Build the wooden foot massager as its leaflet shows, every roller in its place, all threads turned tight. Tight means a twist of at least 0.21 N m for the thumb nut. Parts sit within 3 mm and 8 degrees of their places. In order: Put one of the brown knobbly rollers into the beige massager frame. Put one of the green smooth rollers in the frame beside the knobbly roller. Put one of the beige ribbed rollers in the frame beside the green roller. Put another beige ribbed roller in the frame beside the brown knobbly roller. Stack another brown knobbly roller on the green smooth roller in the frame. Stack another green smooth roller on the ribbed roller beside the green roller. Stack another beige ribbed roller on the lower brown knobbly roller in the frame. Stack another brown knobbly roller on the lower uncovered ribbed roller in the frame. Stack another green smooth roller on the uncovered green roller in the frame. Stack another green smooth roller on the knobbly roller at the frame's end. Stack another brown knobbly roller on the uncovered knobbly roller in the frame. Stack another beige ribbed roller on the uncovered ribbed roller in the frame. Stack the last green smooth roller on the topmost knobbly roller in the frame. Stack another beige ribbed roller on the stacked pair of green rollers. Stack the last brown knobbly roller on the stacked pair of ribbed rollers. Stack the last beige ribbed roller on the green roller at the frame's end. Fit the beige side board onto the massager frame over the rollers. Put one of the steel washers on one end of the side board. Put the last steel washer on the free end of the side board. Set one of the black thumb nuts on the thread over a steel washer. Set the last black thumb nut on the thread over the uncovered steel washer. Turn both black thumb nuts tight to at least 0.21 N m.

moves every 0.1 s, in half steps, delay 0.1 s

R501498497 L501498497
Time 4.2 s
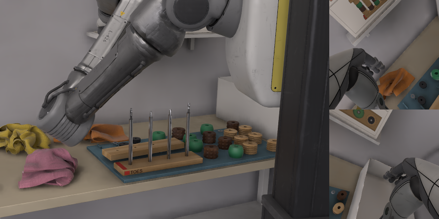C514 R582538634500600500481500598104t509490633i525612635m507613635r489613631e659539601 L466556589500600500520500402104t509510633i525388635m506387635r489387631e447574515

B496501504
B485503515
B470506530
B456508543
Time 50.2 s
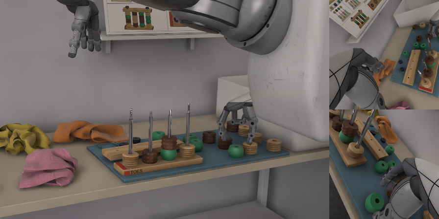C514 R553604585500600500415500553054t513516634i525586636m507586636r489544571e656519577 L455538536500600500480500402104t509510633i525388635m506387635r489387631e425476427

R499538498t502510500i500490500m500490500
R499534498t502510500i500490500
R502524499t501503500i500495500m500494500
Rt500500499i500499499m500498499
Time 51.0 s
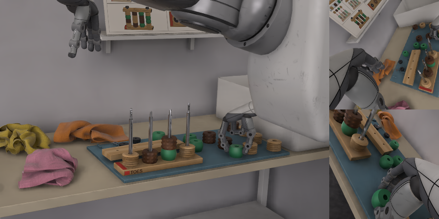C514 R553612585501600500415500553034t514525634i525574635m507576635r489544569e655526576 L455538536500600500480500402104t509510633i525388635m506387635r489387631e425476427

R497478497500502500500t500510498r500500497
R491442495500506500500t500510498m499494499r500500497e494462511
R476414490501512502500t500511498i499496499r500500497e481452517
R458406483500522500500t501512498i499495499m500493498r500501497e459460522
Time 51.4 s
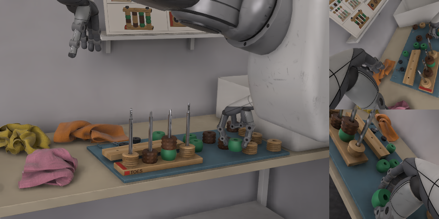C514 R551605585500600500417500555034t514525634i526574635m507576635r489544565e655523576 L455538536500600500480500402104t509510633i525388635m506387635r489387631e425476427

R442410475500528500500t501514498r500501497e437472525
R434412473500530500500t501514497i499494499m500492498e422472526
R432412472500530500500t501514497r500501498
R432412472499530498500t501514497
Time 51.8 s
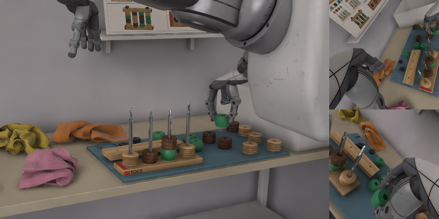C514 R539586580499600500429500571033t514526634i526574635m507576636r489545562e645515581 L455538536500600500480500402104t509510633i525388635m506387635r489387631e425475427

R431414471499530498500t501514497r500501499
R428418469502530499500t500514497m500492497r499501499
R432438472502526499500t500514497e394470506
R440470476500520500500t500514497r500501500
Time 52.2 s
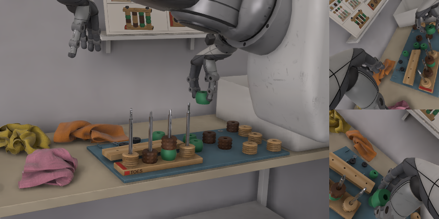C514 R524569575500600500446500584033t514526634i526574635m507576635r489546560e625509585 L455538536500600500480500402104t509510633i525388635m506387635r489387631e425476427

R458494483500512500500t500514497
R483502490t500514497
Rt500514497
Rt500514497
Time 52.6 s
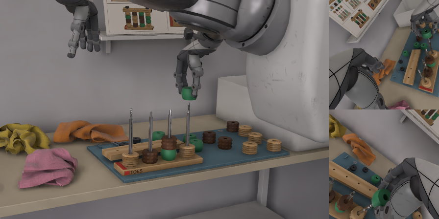C514 R517568572500600500453500588033t514526634i526574635m507576635r489547560e611508584 L454538536500600500480500402104t509510633i525388635m506387635r489387631e425476427

Rt500514497
R501508497t500514497
R498524496t500514497
R499536498t500514497
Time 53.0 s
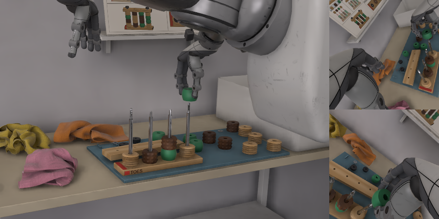C514 R517569572500600500452500588033t514526634i526574635m507576635r489547560e611508584 L454538536500600500480500402104t509510633i525388635m506387635r489387631e425476427

R502538499t500514497
R504534498t500514497
R504526498t500514497
R504534498t500514497e497518497
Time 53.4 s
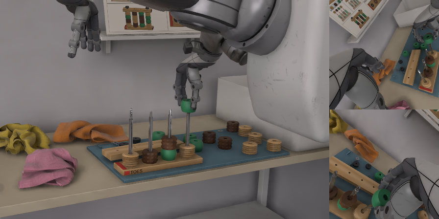C514 R516577572500600500452500588033t514526634i526574635m507576635r489547560e611514584 L454538536500600500480500402104t509510633i525388635m506387635r489387631e425476427

R504556498t500514497
R504570498t500514497
R504572498t500514497
R502552499t500514497
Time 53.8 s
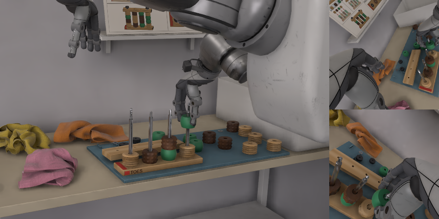C514 R517589571500600500452500588033t514526634i526574635m507576635r489547560e611521583 L454538536500600500480500402104t509510633i525388635m506387635r489387631e425476427

R502526499t500514497
Rt500514497
Rt500514497
Rt500514497
Rt500507499i499497499m500496499
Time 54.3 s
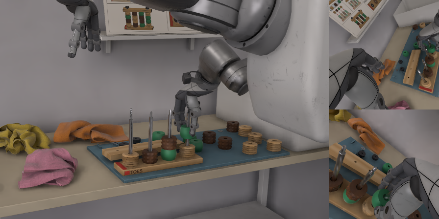C514 R517594571500600500452500588033t514526634i526574635m507576635r489547560e611526582 L454538536500600500480500402104t509510633i525388635m506387635r489387631e425476427

Rt500501500i500499500m500499500
R520496507t500499500i500501500m500501500e515486505
R552490521i500501500
R584492538i500501500m500501500
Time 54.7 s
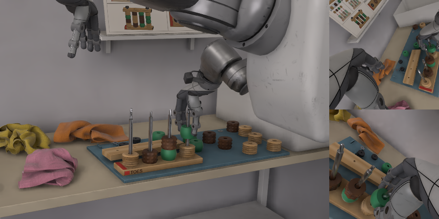C514 R519594572500600500452500588037t514523634i526577636m507577636r489547560e611525582 L454538536500600500480500402104t509510633i525388635m506387635r489387631e425476427

R601506544t500499500m500502500
R607516548t499495500i500505500m500505500r500498503e606490494
R607522548t499492500i500509500m500508500r500499505e606482490
R605524549t499493500i500508500m500507500r500499506e606482483
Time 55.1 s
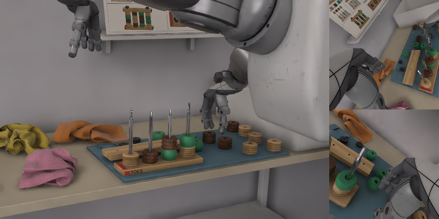C514 R539596582500600500452500588043t514521634i526579635m507581635r489546562e632522582 L455538536500600500480500402104t509510633i525388635m506387635r489387631e425476427

R605524549i500505500r500499506e601486477
R597526544r500499505e588486476
R579530534r500499504e562496478
R553526523r500499502e537502484
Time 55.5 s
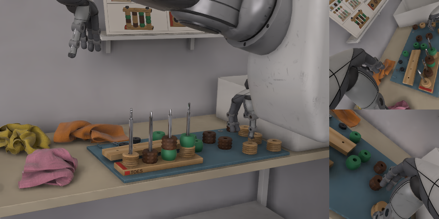C514 R559601592500600500452500588054t513516634i526586635m507586636r489544570e653519578 L455538536500600500480500402104t509510633i525388635m506387635r489387631e425476427

R524514510
hold
hold
R501498497
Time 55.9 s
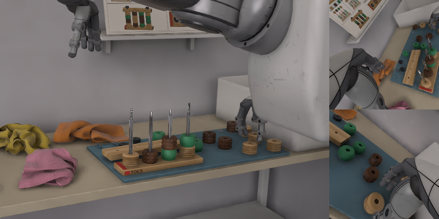C514 R564604594500600500452500588054t513515634i526586635m507586636r489544571e659519576 L455538536500600500480500402104t509510633i525388635m506387635r489387631e425476427

hold
R502502499t500502500i500498500m500498500
R500518500t501505500i500495500m500494500
R499534498t501508500i500492500m500491500
R501538497t502510500i500490500m500490500
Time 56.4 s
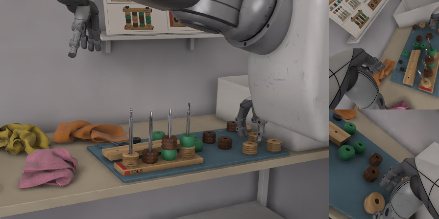C514 R564605594500600500452500588050t513517634i526584635m507584636r489544571e658520576 L455538536500600500480500402104t509510633i525388635m506387635r489387631e425476427

R501530497t502510500i500495500m500495500
R502516499t500498500i500495500
Rt500502499i499498500m500497499
Rt500509498i499496499m500494498r500500498
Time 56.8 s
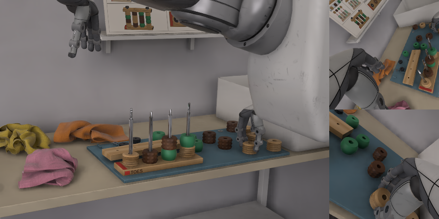C514 R564612594500600500452500588036t514524634i526576636m507577636r489544571e657524575 L455538536500600500480500402104t509510633i525388635m506387635r489387631e425476427

Rt501516497i499495499m500493498r500500497
Rt501516497i499494499m500493498r500500497
R498494496t501516496i499493498m500491497r500500497
R483466490t501516496r500500497e487482510
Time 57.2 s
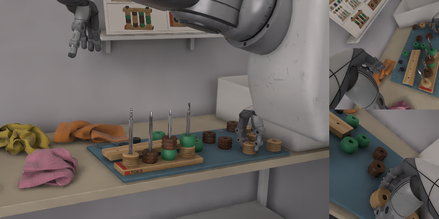C514 R564612594500600500452500588034t514525634i525574635m507576635r489544568e657525575 L455538536500600500480500402104t509510633i525388635m506387635r489387631e425476427

R464434482t501516496r500500497e475468517
R445418473t501516497r500501497e456466523
R433420465t501516497r500501497e441472525
R426420459t501516497r500501497e428472526
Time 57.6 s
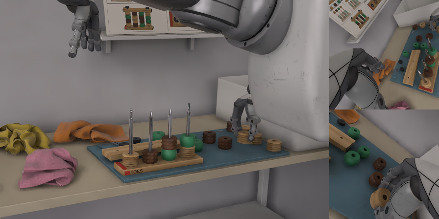C514 R557601591500600500452500588034t514525634i525574635m507575635r489544564e653520578 L455538536500600500480500402104t509510633i525388635m506387635r489387631e425476427

R425420460t501516497e421468525
R425420462t501516497r500501498e422466522
R427420461t501516497e421466518
R427420461t501516496r500502499e415462514
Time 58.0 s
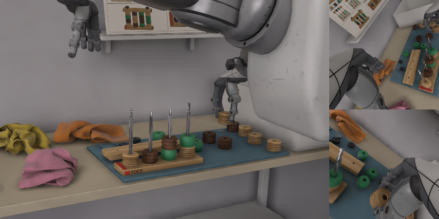C514 R541585583500600500452500588034t514525634i525574635m507575635r489545561e638513583 L455538536500600500480500402104t509510633i525388635m506387635r489387631e425475427

R426422459t501516496e413460511
R419432458t501516496e405466506
R414450456t501516497e398478500
R406472453t501516497e390496492
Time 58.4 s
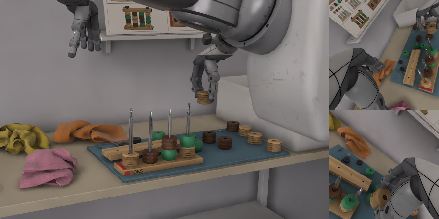C514 R525570575500600500452500588034t514525634i525574635m507575635r489547560e620506585 L455538536500600500480500402104t509510633i525388635m506387635r489387631e425476427

R404490452t500516497e387508485
R402504448t501516496e381512476
R405510451t500516496m499491498e392514472
R424518458501500502500t500516496e417522472
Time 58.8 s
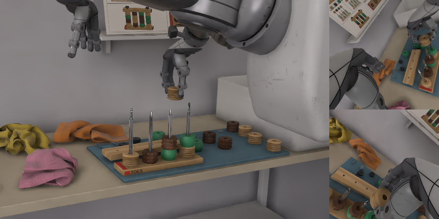C514 R505567565501600500453501588034t514525634i525574635m507575635r489547560e597506582 L454538536500600500480500402104t509510633i525388635m506387635r489387631e425476427

R446522471t500516496e440522477
R477516486t500516496m500491497
R496506495t500516496
Rt500516496
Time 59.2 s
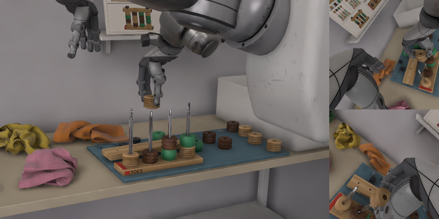C514 R492571558501600500453500588033t514525634i525574635m506575636r489547560e583509577 L454538536500600500480500402104t509510633i525388635m506387635r489387631e425476427

Rt500516496
R502500499t500516496
R502514499t500516496i500493499
R503530497502500499500t500516496
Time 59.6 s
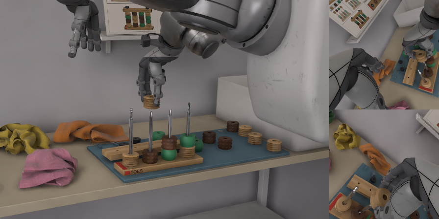C514 R492571559500600500453500588034t514525634i525574635m507575636r489547560e584509578 L455538536500600500480500402104t509510633i525388635m506387635r489387631e425476427

R504534498t500516496
R504534498t500516496
R504552498t500516496
R504578498t500516496e496544491
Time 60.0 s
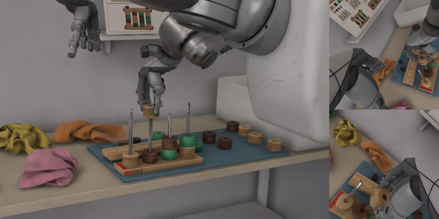C514 R492578558501600501453500588033t514525634i526574635m507575636r489547560e583514577 L454538536500600500480500402104t509510633i525388635m506387635r489387631e425476427

R504590498t500516496
R502582499t500516496
R504550498t500516496
R504516498t500516496
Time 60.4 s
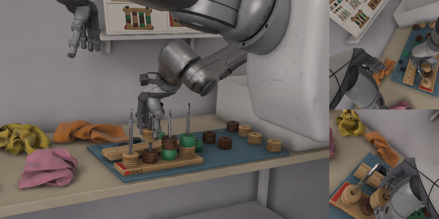C514 R492595558501600501453500588033t514525634i526574635m507575636r489547560e582524575 L454538536500600500480500402104t509510633i525388635m506387635r489387631e425476427

Rt500516496
Rt500516496
Rt500512498i499495499m500493498
R502500499t500504499i500498499m500498499
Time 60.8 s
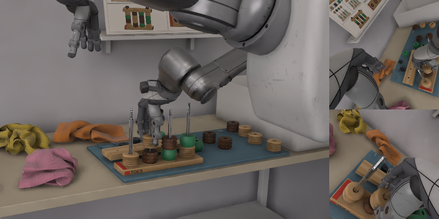C514 R492597558501600501453499588033t514525634i526574635m507575636r489547560e583526574 L454538536500600500480500402104t509510633i525388635m506387635r489387631e425476427

R503494501t500499500i500501500m500501500
R505460502500498500500
R510422509500494500500i500501500m500501500e514448518
R524402525500486500500t500499500i500501500m500501500e536428528
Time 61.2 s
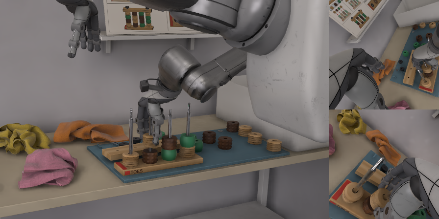C514 R492595559500600501452500588037t514523634i527575635m507577636r489547560e583524575 L454538536500600500480500402104t509510633i525388635m506387635r489387631e425476427

R536404544500480500500t500498500i500503500m500503500e562426534
R547416560498476501500t499494500i499508500m500507500r500498503e579430534
R556432572498476501500t499492500i499510500m500508500r500497507
R564456579500476500500t499495500r500497507
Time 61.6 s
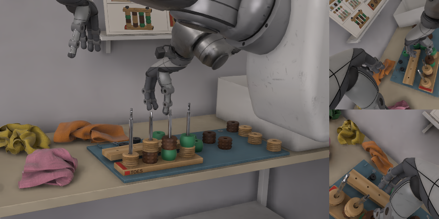C514 R498576567500600501441499581044t514520634i527579636m507580636r489546561e595510581 L454538536500600500480500402104t509510633i525388635m506387635r489387631e425475427

R568482584500474500500r500499506
R566516583500474500500r500500504e597496509
R562544580500476500500r500500503e580510503
R560562575498476501500e569522499
